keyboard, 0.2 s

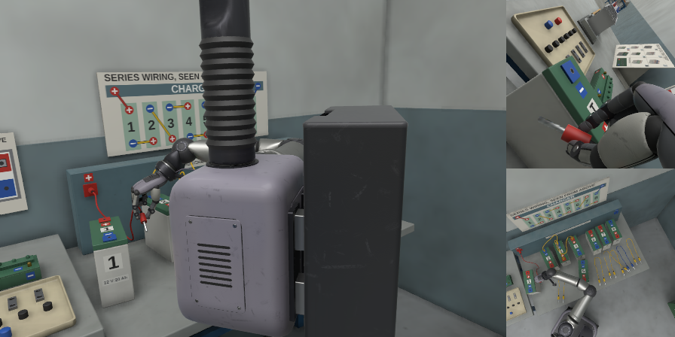R -299 314 874, -21 98 -2, -83 -18 -53, 4, tips 13 27 104, 13 51 105, 6 38 53, -8 37 47. Base. Camera 503, -1 22 97, 100 4 0

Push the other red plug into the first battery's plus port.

> a26 r22 w8 i11 q3 j7 x4 index 0 -2 0
